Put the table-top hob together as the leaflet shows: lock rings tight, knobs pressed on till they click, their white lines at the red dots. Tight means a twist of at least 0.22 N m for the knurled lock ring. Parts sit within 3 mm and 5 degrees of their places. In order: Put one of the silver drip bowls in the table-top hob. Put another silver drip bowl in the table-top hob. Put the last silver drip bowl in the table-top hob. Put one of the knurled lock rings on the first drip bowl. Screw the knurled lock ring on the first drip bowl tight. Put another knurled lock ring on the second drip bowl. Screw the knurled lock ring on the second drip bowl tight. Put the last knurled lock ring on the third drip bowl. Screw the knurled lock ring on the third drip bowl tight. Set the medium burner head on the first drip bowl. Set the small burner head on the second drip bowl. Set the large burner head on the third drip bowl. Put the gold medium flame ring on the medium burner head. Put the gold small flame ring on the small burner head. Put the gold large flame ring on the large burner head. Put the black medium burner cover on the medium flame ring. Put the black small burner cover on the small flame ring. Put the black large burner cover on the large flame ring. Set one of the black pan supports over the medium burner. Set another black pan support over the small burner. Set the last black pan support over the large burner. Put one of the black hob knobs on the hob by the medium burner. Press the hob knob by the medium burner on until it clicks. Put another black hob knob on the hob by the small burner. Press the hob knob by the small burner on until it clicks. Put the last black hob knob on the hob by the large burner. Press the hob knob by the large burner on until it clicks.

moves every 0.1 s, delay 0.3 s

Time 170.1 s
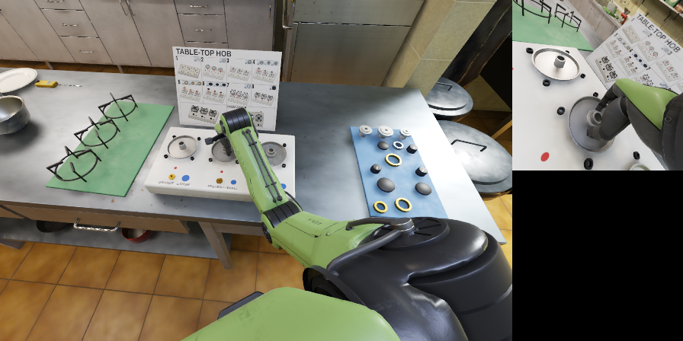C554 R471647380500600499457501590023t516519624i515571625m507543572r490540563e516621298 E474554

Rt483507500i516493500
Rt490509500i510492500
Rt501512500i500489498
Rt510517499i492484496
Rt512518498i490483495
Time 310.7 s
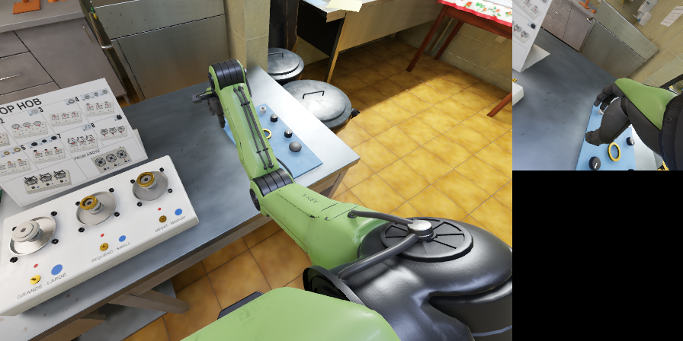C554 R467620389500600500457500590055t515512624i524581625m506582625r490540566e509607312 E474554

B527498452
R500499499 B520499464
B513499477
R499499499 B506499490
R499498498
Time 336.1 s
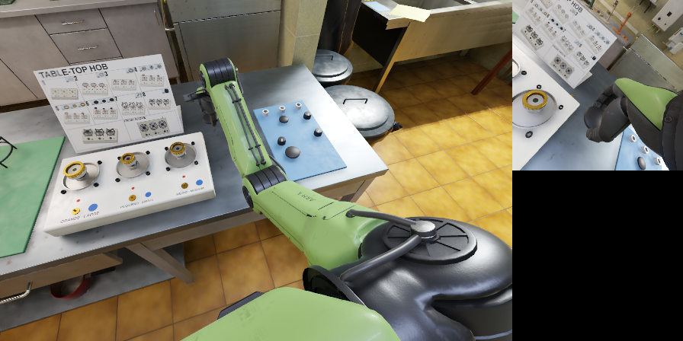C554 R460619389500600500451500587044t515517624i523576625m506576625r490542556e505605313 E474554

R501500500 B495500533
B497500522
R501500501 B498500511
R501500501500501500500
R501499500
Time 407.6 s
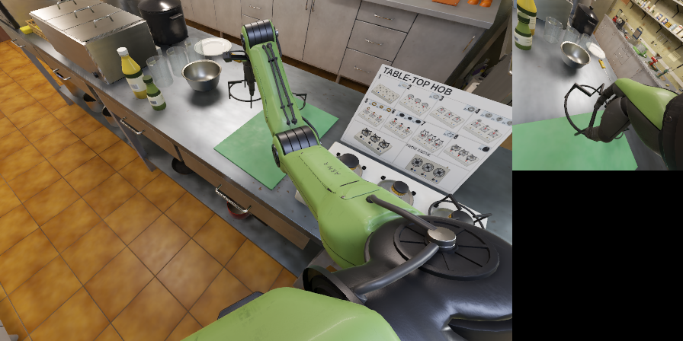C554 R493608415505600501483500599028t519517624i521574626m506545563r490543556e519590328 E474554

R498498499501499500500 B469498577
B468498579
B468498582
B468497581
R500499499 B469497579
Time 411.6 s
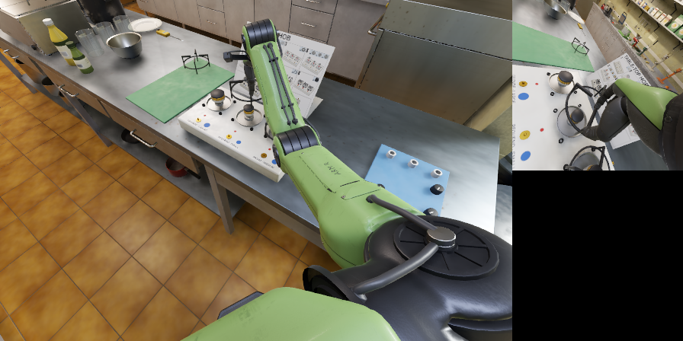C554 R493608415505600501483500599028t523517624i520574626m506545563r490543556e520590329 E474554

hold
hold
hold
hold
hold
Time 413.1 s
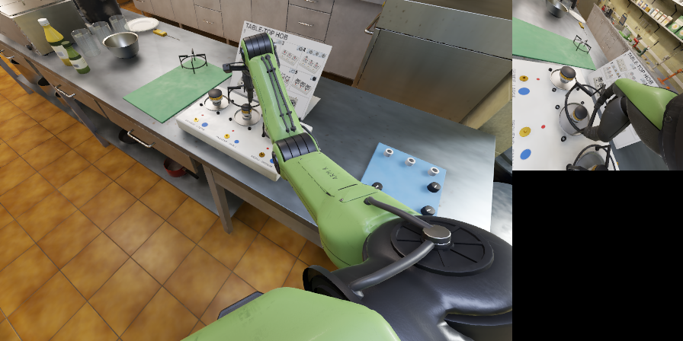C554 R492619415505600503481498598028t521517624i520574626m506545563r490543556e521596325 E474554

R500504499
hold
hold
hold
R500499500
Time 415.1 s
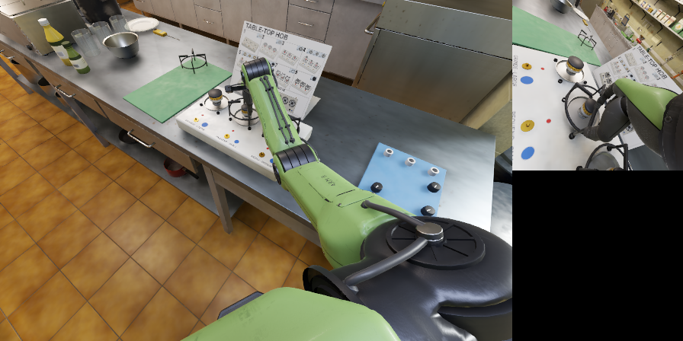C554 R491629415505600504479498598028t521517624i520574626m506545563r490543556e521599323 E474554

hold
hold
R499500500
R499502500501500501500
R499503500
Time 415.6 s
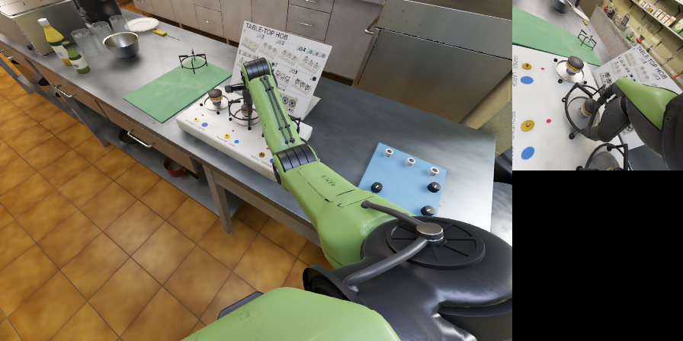C554 R491629415505600504479498598028t521517624i520574626m506545563r490543556e521599323 E474554

R499504500
R499504500
R500504500
R500504500
R500504499
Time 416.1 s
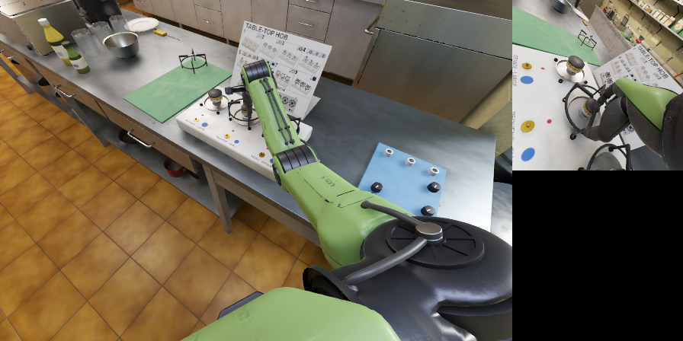C554 R491631415504600504480497598028t521517624i520574626m506545563r490543556e521600323 E474554

R500506499
R500500501
R500499500
hold
hold
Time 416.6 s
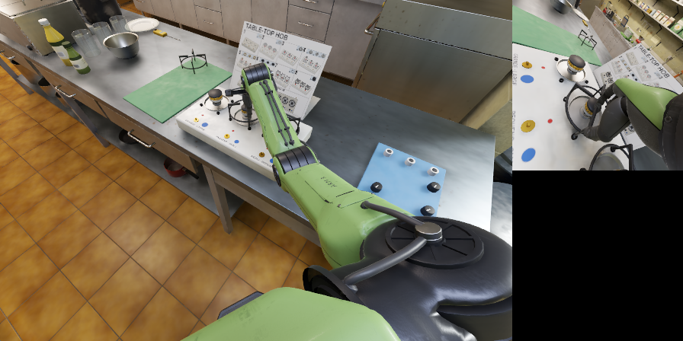C554 R491632416504600505480496598028t520517624i520574626m506545563r490543556e521600323 E474554

hold
hold
R500497499
R500495499
R500495500
hold
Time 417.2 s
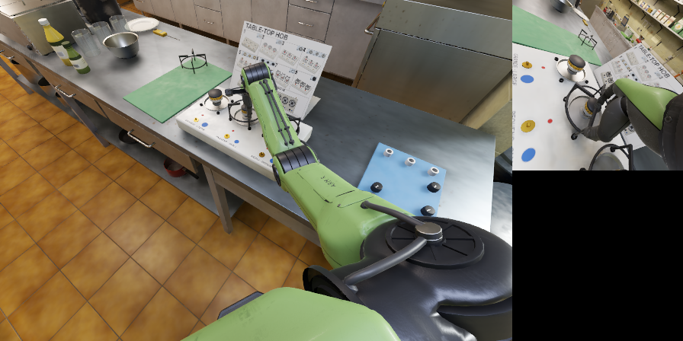C554 R491632415504600504480497598028t520517624i520574626m506545563r490543556e521600323 E474554

hold
hold
R501497499
R501495499
hold
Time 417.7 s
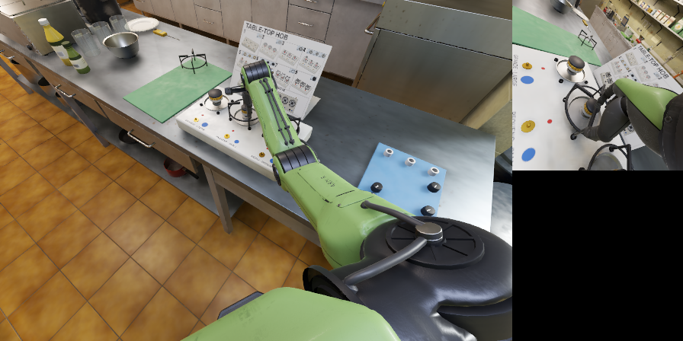C554 R491631415504600504480497598028t520517624i520574626m506545563r490543556e521600323 E474554

hold
hold
hold
hold
hold
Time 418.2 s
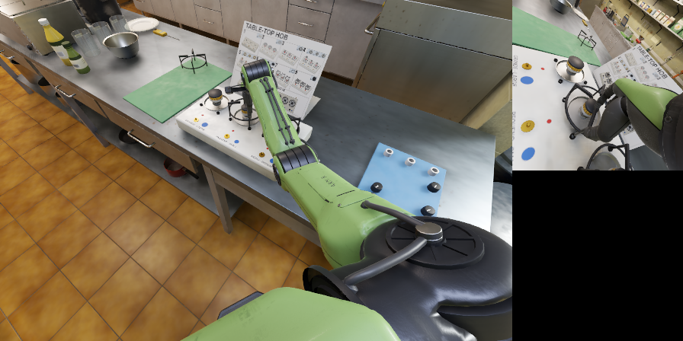C554 R491630415504600504480497598028t520517624i520574626m506545563r490543556e521600323 E474554

hold
Rt503534490
hold
hold
hold
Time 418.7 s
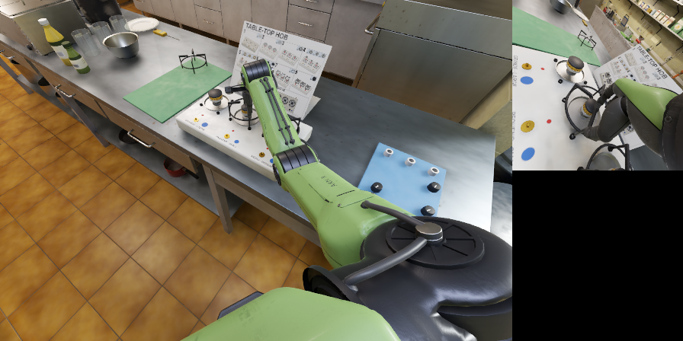C554 R491630415504600504480497598028t520517624i520574626m506545563r490543556e521600323 E474554

hold
hold
R500500500501501501500
R500503500
R500504499
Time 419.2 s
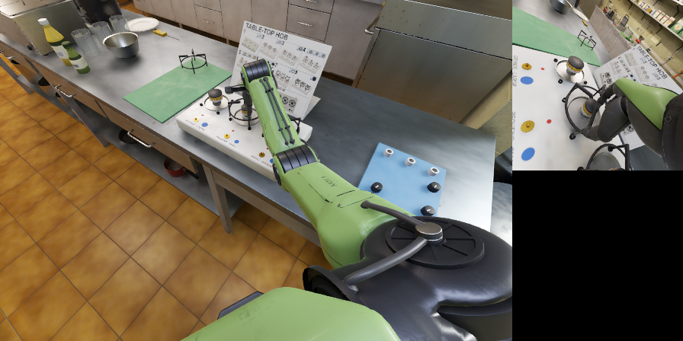C554 R491630415504600504480497598028t521517624i520574626m506545563r490543556e521600323 E474554

R500504499
R500504500
R500505500
R500506499
R500508499
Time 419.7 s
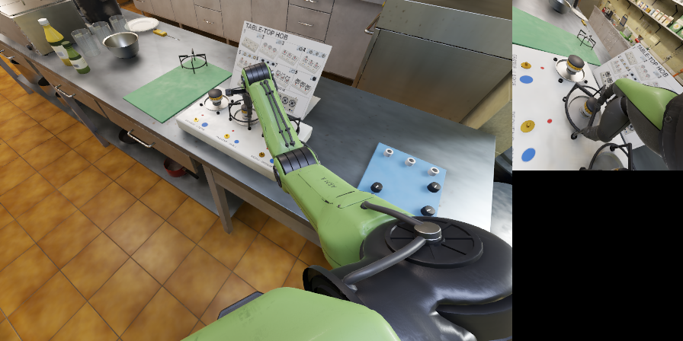C554 R491632415503600505480496598028t521517624i520574626m506545563r490543556e522601323 E474554

R500500500500500500500
hold
hold
hold
hold
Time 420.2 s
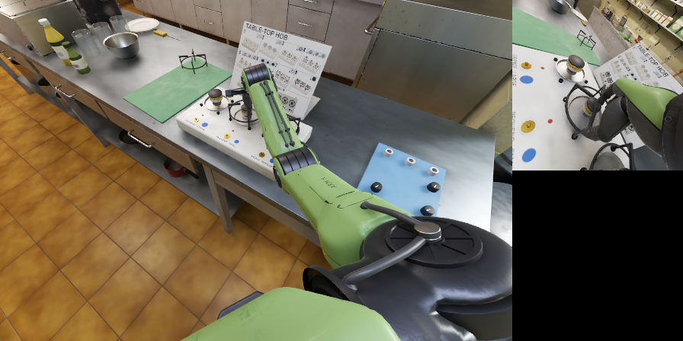C554 R491632415503600505481496598028t521517624i520574626m506545563r490543556e522601322 E474554

hold
R500497500
R500494500
R500494500
hold
R500498500500500500500
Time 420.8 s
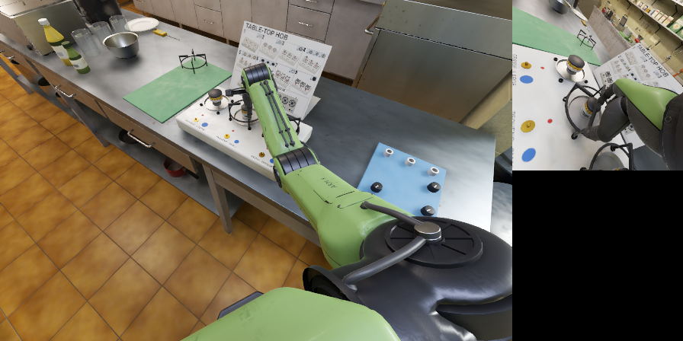C554 R491632415503600505481496598028t521517624i520574626m506545563r490543556e522600323 E474554

hold
hold
R500497499
R500495499
hold
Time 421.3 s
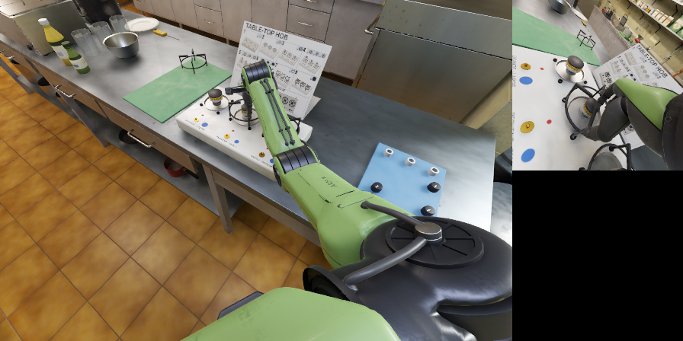C554 R491631415504600504481496598028t521517624i520574626m506545563r490543556e522600323 E474554

hold
hold
hold
hold
hold
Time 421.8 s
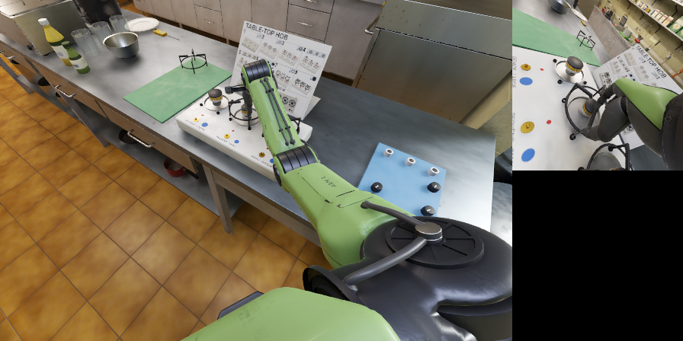C554 R491630415504600504481496598028t521517624i520574626m506545563r490543556e522600323 E474554

hold
hold
hold
hold
Rt501534490
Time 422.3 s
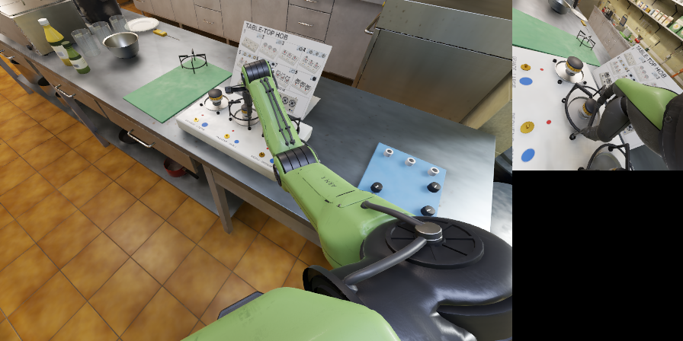C554 R491630415504600504481496598028t521517624i520574626m506545563r490543556e522600323 E474554

hold
hold
hold
hold
hold
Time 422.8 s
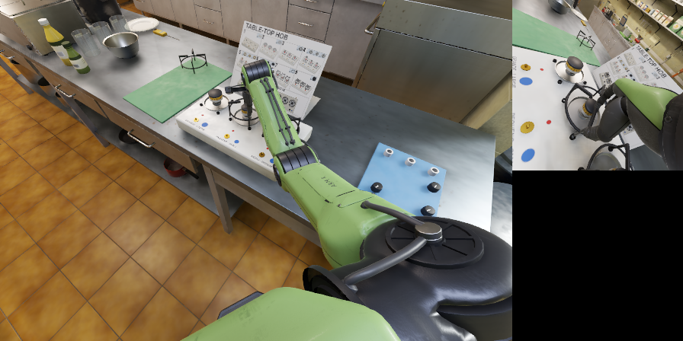C554 R491630415504600504481496598028t521517624i520574626m506545563r490543556e522600323 E474554

hold
hold
hold
hold
hold
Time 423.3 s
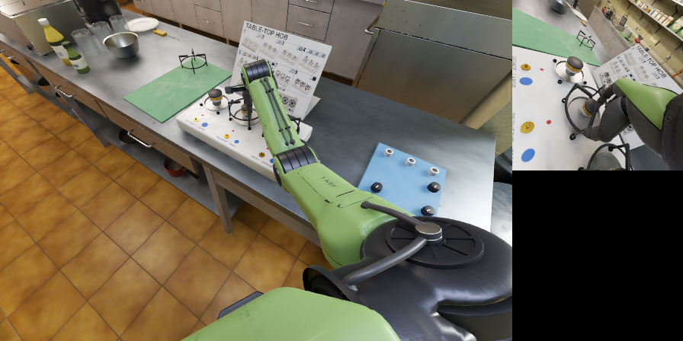C554 R491630415504600504481496598028t521517624i520574626m506545563r490543556e522600323 E474554

hold
hold
hold
hold
hold
hold
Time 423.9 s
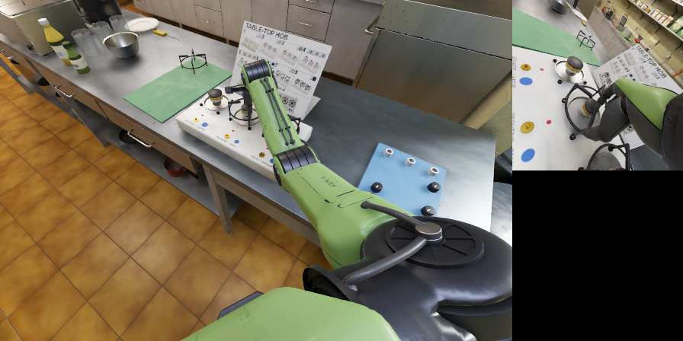C554 R491630415504600504481496598028t521517624i520574626m506545563r490543556e522600323 E474554

hold
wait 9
R499500499
R499502499501499500500
R499504499
R500505500
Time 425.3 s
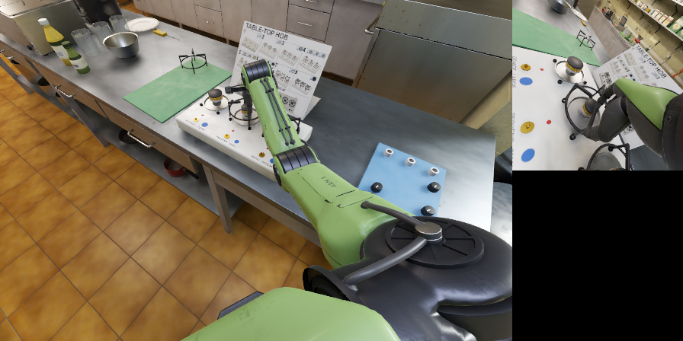C554 R491630415504600504481496598028t521517624i520574626m506545563r490543556e522600323 E474554

R500505500
R500504500
R500504499
R500505499
R500504500
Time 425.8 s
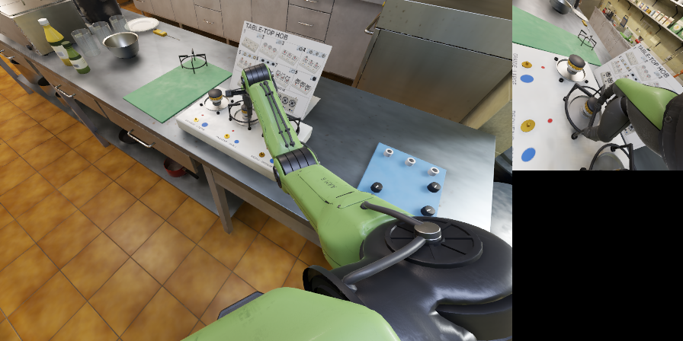C554 R491633415504600505480496598028t520517624i520574626m506545563r490543556e522601322 E474554

hold
hold
R500502500t502526494i499470490
Rt501509499i499490498
Rt500499500i501501500
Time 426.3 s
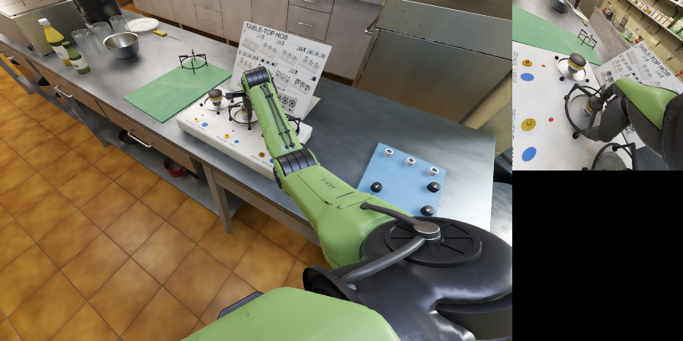C554 R491634415504600505480496598028t520517624i520574626m506545563r490543556e522601322 E474554

Rt500498500i501502500
Rt500498499i501504500
Rt500497499i501504500
Rt498492500i499511500m500499505r500498504
Rt497494500i498512500m500499506r500499505
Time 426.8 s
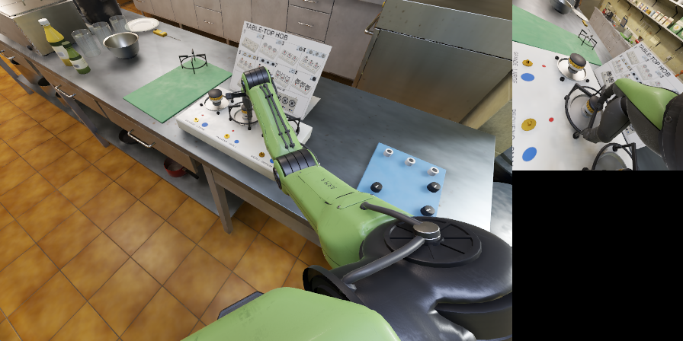C554 R491634415503600505480495598032t520513624i520576626m506545563r490543556e522601322 E474554

Rt496498501i497512500m500500506r500499505
Rt497501500i496507499m500500506r500499506
R500498500i496504499m500499505r500499505
R500488500t499501500i495501499
R500475500i498495500m500500502
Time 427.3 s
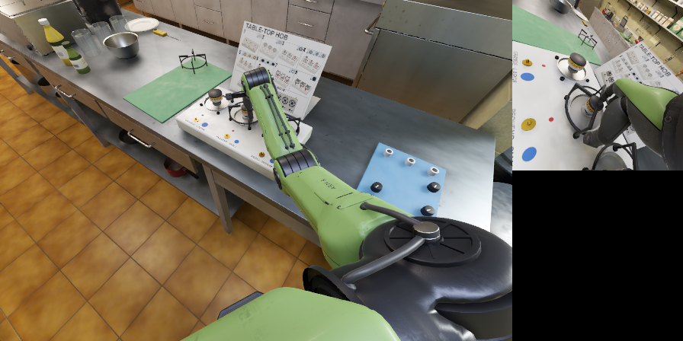C554 R491635415503600505480495598044t516508624i517590626m506544570r490541562e522602322 E474554

R500462500500501500500i501493500
R498453498
R494449492500500501500
R489453483499498501500
R483467470498496501500
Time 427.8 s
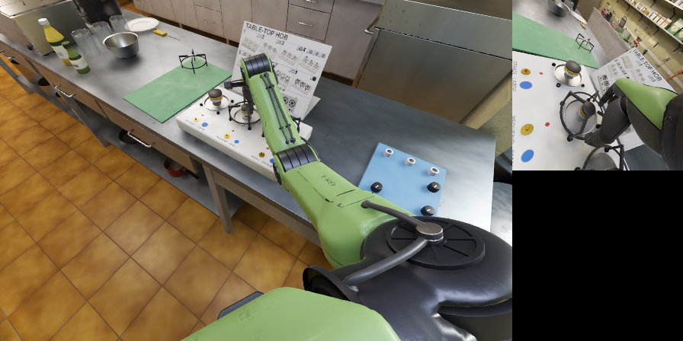C554 R491620415503600505481495598041t515509624i515585625m506544574r490540566e521598325 E474554

R477481460497494501500
R474493454496492501500
R474498454497491501500
R476501458497491501500
R480501466498492501500
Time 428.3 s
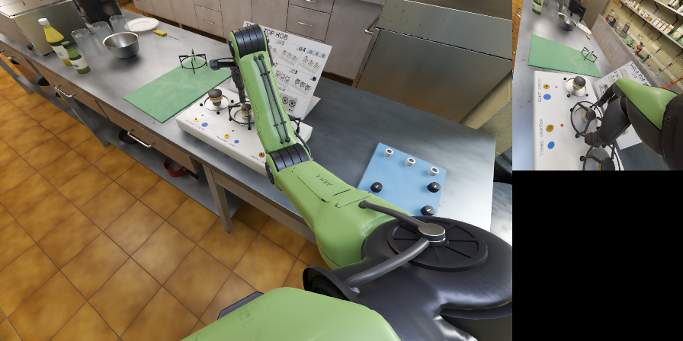C554 R482604398501600503473498596040t515509624i515585625m506544574r490540566e516600322 E474554

R487501480498495500500
hold
hold
R499500500500500500500
hold
